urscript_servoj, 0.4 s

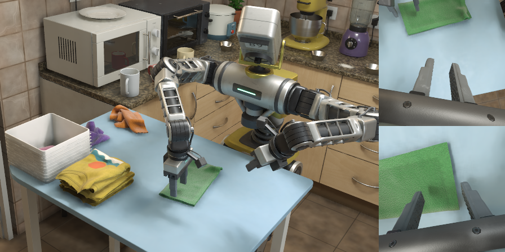R joints 107 -4 -122 58 -53 79 -52, 502 18 46, -10 -2 -99, 97 22 -11, 58. L joints 115 58 -107 83 -38 91 -81, 439 237 189, -20 -61 -77, -95 31 0, 26. Torso joints 392. Base. Camera 1507 774 906, -72 -52 -46, -61 79 6
servoj([1.8720, -0.0645, -2.1246, 1.0049, -0.9209, 1.3705, -0.9151]) # right
rq_move(120) # right
servoj([2.0126, 1.0040, -1.8740, 1.4493, -0.6546, 1.5814, -1.4202]) # left
rq_move(196) # left
set_torso([0.392])
set_base([0.000, 0.000, 0.0000])

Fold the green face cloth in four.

servoj([1.8580, -0.0690, -2.1667, 1.0357, -0.9175, 1.3099, -0.9025]) # right
set_base([0.000, 0.000, 0.0002])
